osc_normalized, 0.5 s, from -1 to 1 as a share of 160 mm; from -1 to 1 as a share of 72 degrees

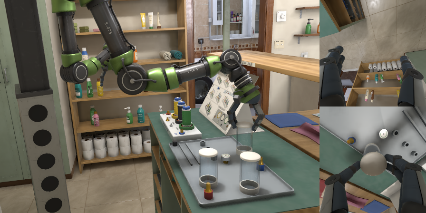R 536 -449 999, -1 3 -100, -44 90 3, 50, tips 0 -34 145, 12 34 146, -12 34 146. L 344 460 1052, 17 10 -98, -78 62 -7, 126, tips 0 75 145, 12 -74 147, -12 -74 147. Base. Camera -161 -1171 1345, 43 86 -26, 89 -46 -5

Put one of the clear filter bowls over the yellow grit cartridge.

[0.042, 0.672, 0.273, -0.006, -0.005, 0.232, 0.43, 0.000, 0.000, 0.000, 0.000, 0.000, 0.000, 0.000, 0.000, 0.000, -0.001, 0.002, -0.001, 0.000, 0.000, 0.000, -1.00, 0.000, 0.000, 0.000, 0.000, 0.000, 0.000, 0.000, 0.000, 0.000, 0.000, 0.000, 0.000]
